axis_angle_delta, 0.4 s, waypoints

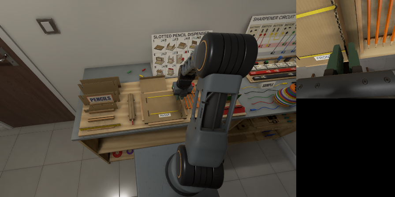R 447 -89 113, 0 0 -100, -3 -100 0, 14. Base. Head -8 55. Camera 12 156 753, 57 -8 -82, -14 -99 0

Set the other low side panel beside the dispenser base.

position: 0.3 6.1 3.4; rotation: 0.00 -0.01 -1.00 14.6; gripper: 2.0
base: 0.0 0.0 0.0
head: -0.1 0.0
